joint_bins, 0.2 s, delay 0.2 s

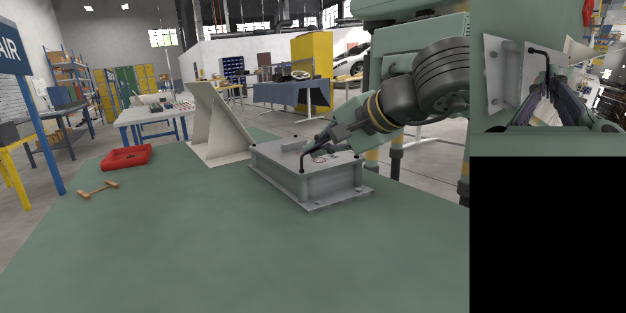R joints -73 80 72 109 43 82 -34, 627 -38 973, -15 -84 -52, -4 -53 85, 4. Torso joints 613. Base. Camera 1071 246 1139, -60 -74 -30, -75 65 -12

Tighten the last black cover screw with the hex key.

136 130 128 117 125 141 138 0 128 128 128 128
